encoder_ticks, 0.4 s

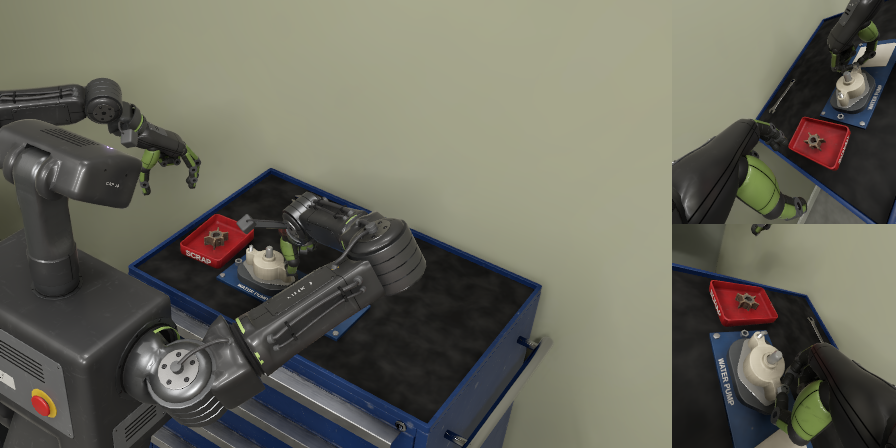R joints 117 29 -125 103 86 -33 38, 514 -48 1017, 0 -1 -100, 76 65 -1, 2, tips 18 34 106, 18 58 108, 6 45 63, -10 43 56, -22 41 51. L joints 116 62 -106 109 95 -57 16, 493 229 1104, 0 -1 -100, -85 53 -1, 73, tips 15 -3 124, 24 -90 125, 7 -91 125, -10 -40 66, -22 -39 60. Torso joints 449. Base. Camera -595 -804 2111, 69 41 -59, 55 -84 6
3379,2377,627,3216,3032,1667,2477,2,18,34,106,18,58,108,6,45,63,-10,43,56,-22,41,51,3372,2756,847,3285,3128,1396,2227,73,15,-3,124,24,-90,125,7,-91,125,-10,-40,66,-22,-39,60,449,0,0,2048

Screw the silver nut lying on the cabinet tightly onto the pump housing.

3305,2331,757,3261,2792,1312,3039,0,19,42,103,21,50,104,6,45,63,-10,43,55,-21,41,52,3373,2756,848,3283,3129,1395,2226,72,15,-2,124,24,-90,126,7,-91,125,-10,-40,66,-21,-39,59,448,0,0,2048
